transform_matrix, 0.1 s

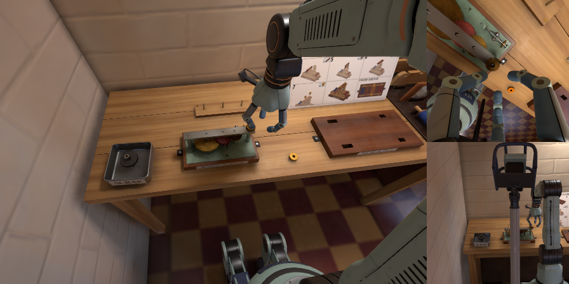R 387 11 140, 1 1 -100, 17 -99 0, 42, tips 0 -29 146, 25 14 146, -25 14 147. Base. Camera 51 200 575, 55 -8 -83, -14 -99 0
matrix: 0.986 0.167 0.013 0.387 0.167 -0.986 0.006 0.011 0.014 -0.004 -1.000 0.140; gripper: 0.042; thumb: 0.000 -0.029 0.146; index: 0.025 0.014 0.146; middle: -0.025 0.014 0.147
base: 0.000 0.000 0.000

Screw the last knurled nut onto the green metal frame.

matrix: 0.847 0.531 0.010 0.366 0.531 -0.847 0.002 -0.031 0.010 0.004 -1.000 0.142; thumb: 0.000 -0.029 0.147; index: 0.024 0.014 0.146
